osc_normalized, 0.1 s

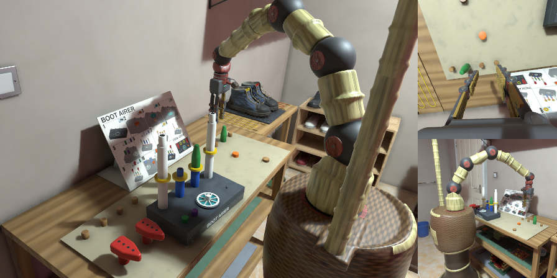R 652 -299 179, -2 2 -100, 3 100 2, 46. Camera -84 816 741, 51 -73 -45, -80 -60 6

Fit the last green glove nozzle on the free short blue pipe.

[0.026, -0.119, -0.053, 0.000, 0.000, 0.000, 0.31]
